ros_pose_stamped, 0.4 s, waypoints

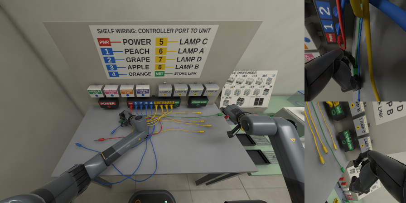R 483 -465 141, 27 -53 -81, 96 22 18, 16, tips 17 24 108, 26 68 109, 6 44 75, -13 40 67. L 563 208 8, -2 76 -65, -98 -13 -13, 15, tips 17 -24 108, 26 -68 109, 6 -44 75, -13 -41 66. Base. Camera 132 -2 620, 71 -2 -70, -3 -100 0
right_pose: {position: {x: 0.4826, y: -0.4648, z: 0.1409}, orientation: {x: 0.613, y: 0.727, z: -0.121, w: 0.286}}
right_gripper: {position: 0.0159}
right_thumb: {thumb_x: 0.0171, thumb_y: 0.0238, thumb_z: 0.1080}
right_index: {index_x: 0.0259, index_y: 0.0684, index_z: 0.1086}
right_middle: {middle_x: 0.0056, middle_y: 0.0439, middle_z: 0.0750}
right_ring: {ring_x: -0.0131, ring_y: 0.0405, ring_z: 0.0666}
left_pose: {position: {x: 0.5630, y: 0.2079, z: 0.0078}, orientation: {x: -0.700, y: 0.576, z: 0.274, w: 0.320}}
left_gripper: {position: 0.0154}
left_thumb: {thumb_x: 0.0168, thumb_y: -0.0242, thumb_z: 0.1078}
left_index: {index_x: 0.0259, index_y: -0.0680, index_z: 0.1094}
left_middle: {middle_x: 0.0056, middle_y: -0.0442, middle_z: 0.0745}
left_ring: {ring_x: -0.0132, ring_y: -0.0408, ring_z: 0.0664}
base: {forward: 0.0000, left: 0.0000, turn_left: 0.000}

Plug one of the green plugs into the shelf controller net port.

right_pose: {position: {x: 0.4826, y: -0.4639, z: 0.1410}, orientation: {x: 0.613, y: 0.727, z: -0.121, w: 0.286}}
right_gripper: {position: 0.0167}
right_thumb: {thumb_x: 0.0171, thumb_y: 0.0237, thumb_z: 0.1080}
right_index: {index_x: 0.0260, index_y: 0.0685, index_z: 0.1095}
right_middle: {middle_x: 0.0056, middle_y: 0.0439, middle_z: 0.0744}
right_ring: {ring_x: -0.0133, ring_y: 0.0407, ring_z: 0.0660}
left_pose: {position: {x: 0.5630, y: 0.2079, z: 0.0018}, orientation: {x: -0.702, y: 0.577, z: 0.272, w: 0.317}}
left_gripper: {position: 0.0165}
left_thumb: {thumb_x: 0.0177, thumb_y: -0.0240, thumb_z: 0.1082}
left_index: {index_x: 0.0259, index_y: -0.0682, index_z: 0.1094}
left_middle: {middle_x: 0.0056, middle_y: -0.0434, middle_z: 0.0754}
left_ring: {ring_x: -0.0133, ring_y: -0.0404, ring_z: 0.0660}
base: {forward: -0.0003, left: 0.0000, turn_left: 0.000}
